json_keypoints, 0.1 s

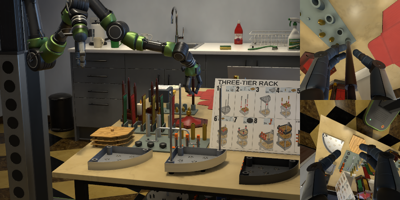R 402 -399 361, 0 0 -100, -49 87 0, 45, tips 0 -31 145, 12 31 147, -12 31 147. L 702 314 107, 4 4 -100, 65 76 5, 14, tips 0 16 146, 12 -16 147, -12 -15 147. Base. Camera 1208 -2120 639, -29 93 -22, 96 29 -2
{"right": {"points": [401.7, -398.8, 480.6, 417.8, -427.5, 360.8, 386.0, -371.0, 360.5], "thumb": [0.0, -31.4, 145.2], "index": [11.5, 30.5, 146.7], "middle": [-11.5, 30.5, 146.7]}, "left": {"points": [697.7, 308.8, 227.2, 713.1, 326.7, 108.3, 690.9, 300.8, 106.5], "thumb": [0.0, 15.6, 145.5], "index": [11.5, -16.1, 147.0], "middle": [-11.5, -15.2, 146.8]}, "base": [0.0, 0.0, 0.000]}

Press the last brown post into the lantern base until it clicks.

{"right": {"points": [401.4, -399.0, 480.6, 417.6, -427.8, 360.8, 385.7, -371.0, 360.5], "thumb": [0.0, -31.7, 145.2], "index": [11.5, 30.2, 146.1], "middle": [-11.5, 30.2, 146.1]}, "left": {"points": [697.5, 308.7, 224.8, 710.1, 323.3, 105.7, 693.6, 304.2, 104.3], "thumb": [0.0, 10.6, 145.5], "index": [11.5, -10.1, 147.0], "middle": [-11.5, -10.2, 146.8]}}
